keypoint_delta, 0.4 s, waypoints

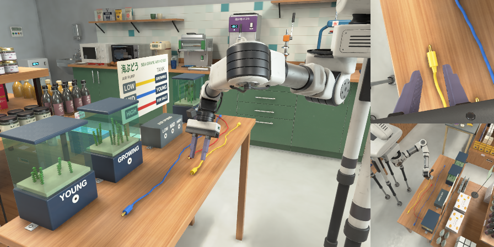R 38 407 847, -21 88 -43, -89 0 45, 31. Base. Camera 459, 0 32 95, 100 1 0

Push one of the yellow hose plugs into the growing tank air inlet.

R490529483500501499500501500 B500500500
